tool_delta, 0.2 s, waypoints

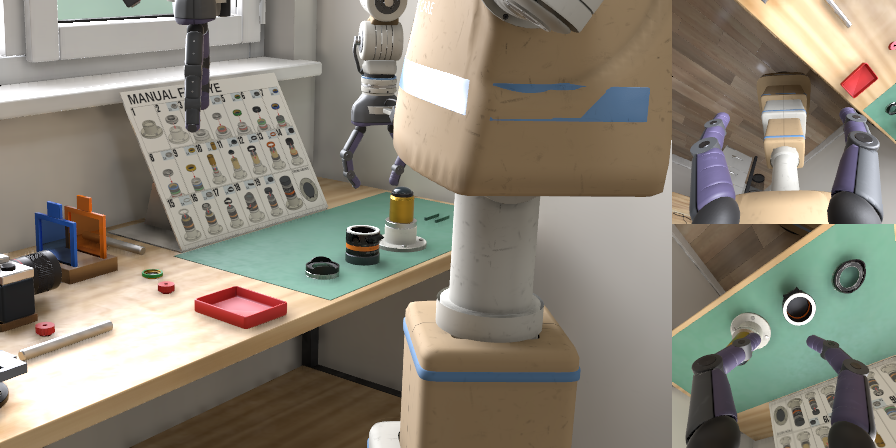R 79 406 1784, 0 100 0, -94 0 -35, 54, tips 0 -36 146, 0 35 146. L -150 194 1185, 0 100 0, -5 0 100, 126, tips 0 75 146, 0 -74 147. Base. Camera 546, 1 26 96, 100 -3 0

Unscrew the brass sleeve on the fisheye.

R476465499500500542501t500500500i500501500 L500500500 B500500500
